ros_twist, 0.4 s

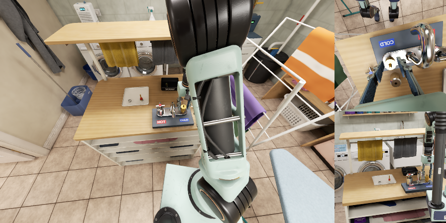R 462 108 91, 0 0 -100, -29 96 0, 46. Camera -7 146 645, 60 9 -80, 15 -99 0

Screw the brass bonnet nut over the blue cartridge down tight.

twist: {linear: {x: 0.002, y: 0.001, z: -0.002}, angular: {x: 0.00, y: 0.00, z: 1.80}}
gripper: {position: 0.046}
